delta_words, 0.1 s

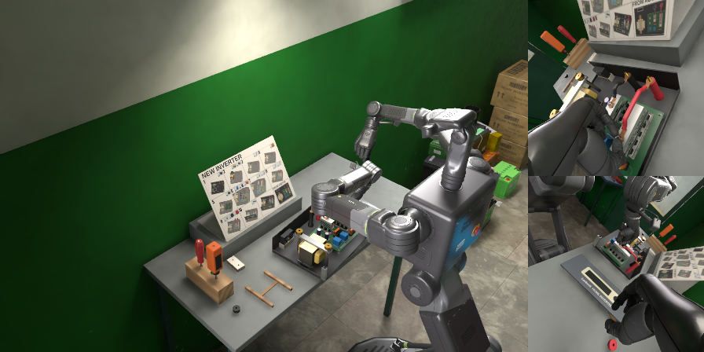R 450 1204 1839, 0 100 0, -51 0 -86, 7, tips 15 31 124, 15 62 125, 6 43 74, -10 40 66, -21 39 60. L 318 1281 1539, 9 100 3, 93 -10 34, 0, tips 18 -34 107, 19 -53 107, 7 -45 64, -10 -43 57, -22 -41 52. Base. Camera 1375, 0 57 82, 100 1 0

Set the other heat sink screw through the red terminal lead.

R right 0 open 1t500500500i500500500m500500500r500501499l500500500 L right 0t500498498i501504498m500500500r500501501l500500500 B500500500
